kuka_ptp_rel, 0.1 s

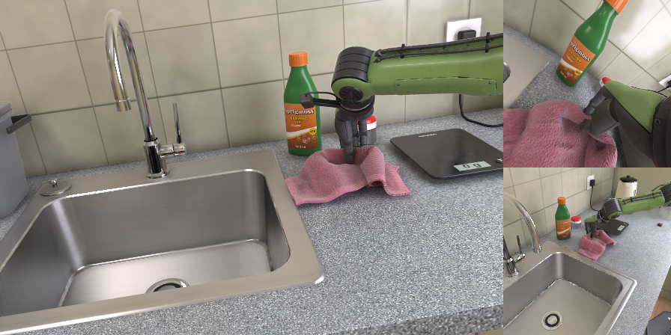R joints 8 40 74 -75 75, 443 -568 43, -2 -7 -100, 20 -98 6, 0, tips 15 37 125, 21 51 126, 3 50 125, -12 47 121. Torso joints 886. Camera 312 264 400, 35 -85 -40, -94 -33 -12

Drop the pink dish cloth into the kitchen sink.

PTP_REL {A1 0.30, A2 0.76, A3 3.23, A4 -3.76, A5 -1.22}
